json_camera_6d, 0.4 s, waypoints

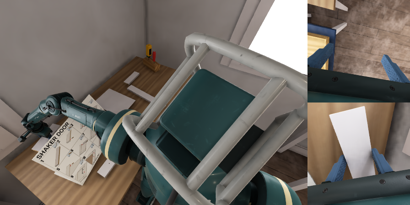R -674 218 913, -20 61 77, -95 -31 0, 58. L -130 486 239, -2 65 76, 87 38 -30, 110. Base. Camera 1719, 2 -66 -75
{"right": {"position": [-0.674, 0.218, 0.913], "rotation": [-0.239, 0.731, -0.639, -0.951, -0.308, 0.002], "gripper": 0.058}, "left": {"position": [-0.130, 0.486, 0.239], "rotation": [0.486, -0.655, 0.579, 0.874, 0.379, -0.305], "gripper": 0.110}, "base": [0.000, 0.000, 0.000]}

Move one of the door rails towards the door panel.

{"right": {"position": [-0.673, 0.216, 0.913], "rotation": [-0.239, 0.730, -0.641, -0.951, -0.309, 0.003], "gripper": 0.048}, "left": {"position": [-0.129, 0.484, 0.240], "rotation": [0.486, -0.653, 0.581, 0.874, 0.379, -0.305], "gripper": 0.110}, "base": [-0.064, 0.002, 0.002]}
